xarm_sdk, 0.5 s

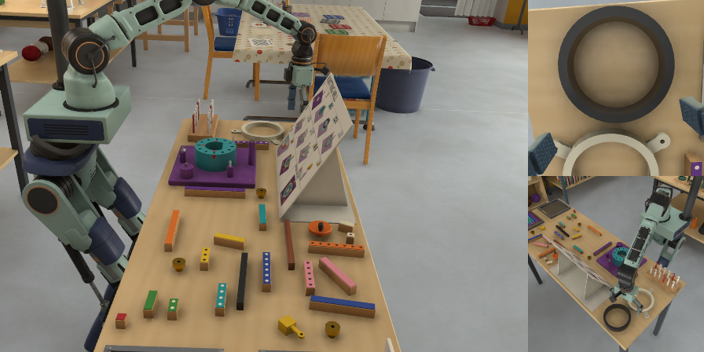R 629 255 71, -1 -1 -100, 19 -98 1, 138. Base. Camera 488 -1375 686, 2 89 -46, 100 0 4
arm.set_servo_cartesian([629.0, 254.9, 71.1, 179.7, 0.8, 11.0])
arm.set_gripper_position(850)
base.move(0.0, 0.0, 0.0)

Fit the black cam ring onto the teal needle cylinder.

arm.set_servo_cartesian([643.0, 242.4, 47.1, 179.6, 0.3, 12.5])
base.move(0.0, -0.2, 0.0)
